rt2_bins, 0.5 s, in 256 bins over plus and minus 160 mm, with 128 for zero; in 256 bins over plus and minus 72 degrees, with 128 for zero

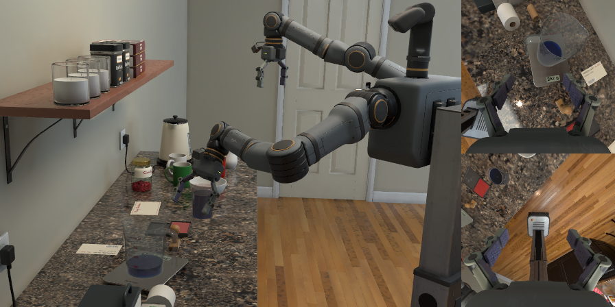R 607 22 476, 0 0 -100, 0 -100 0, 106. L 399 559 196, -5 59 -81, 94 29 16, 93. Camera -820 1540 735, 71 -66 -24, -68 -74 3

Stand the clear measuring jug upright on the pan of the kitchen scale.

0 128 128 128 128 128 128 0 144 110 138 130 123 122 1
